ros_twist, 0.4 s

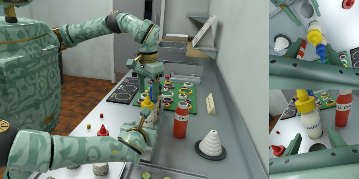R 554 -1 983, 0 95 -30, 100 0 -1, 72. L 551 53 1093, 5 6 -100, -78 63 0, 65. Base. Camera 666 -598 1387, -23 89 -39, 97 26 2

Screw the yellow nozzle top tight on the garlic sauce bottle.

right_twist: {linear: {x: 0.000, y: 0.000, z: 0.000}, angular: {x: 0.00, y: 0.00, z: 0.00}}
right_gripper: {position: 0.072}
left_twist: {linear: {x: -0.001, y: 0.001, z: 0.009}, angular: {x: -0.11, y: 0.10, z: 0.00}}
left_gripper: {position: 0.065}
cmd_vel: {linear: {x: 0.000, y: 0.000}, angular: {z: 0.000}}
